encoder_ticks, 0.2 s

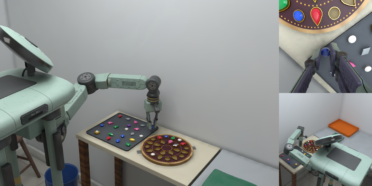R joints -14 108 87 89 72 93 59, 688 -290 61, 0 0 -100, -71 71 0, 18. Torso joints 545. Base. Camera -656 -950 913, 80 44 -41, 49 -87 2
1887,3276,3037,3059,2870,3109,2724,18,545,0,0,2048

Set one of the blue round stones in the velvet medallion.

1974,3281,3049,3002,2868,3115,2693,14,545,0,0,2048
